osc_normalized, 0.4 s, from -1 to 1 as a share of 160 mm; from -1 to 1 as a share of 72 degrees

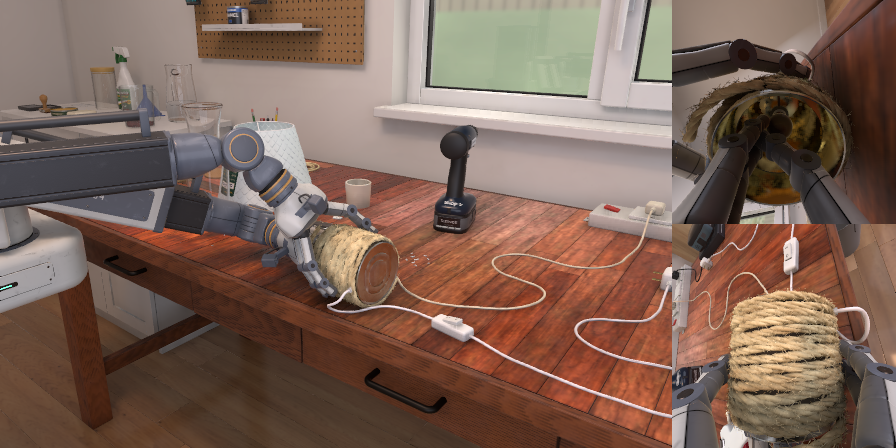R 507 533 71, 50 46 -74, -6 -83 -55, 110, tips 0 -63 146, 12 64 148, -12 65 148. L 492 546 55, 100 -8 -4, -2 26 -96, 0, tips 0 -24 138, 12 -24 157, -12 -22 156. Camera 1012 -130 422, -59 74 -33, 78 62 0

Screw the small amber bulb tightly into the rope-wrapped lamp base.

[0.000, 0.004, -0.002, 0.000, 0.000, 0.000, -0.51, 0.000, 0.000, 0.000, 0.000, 0.000, 0.000, 0.000, 0.000, 0.000, -0.044, -0.014, 0.086, -0.031, 0.010, -0.001, 1.00, 0.000, -0.017, -0.021, 0.000, -0.024, 0.005, 0.000, 0.000, 0.000]
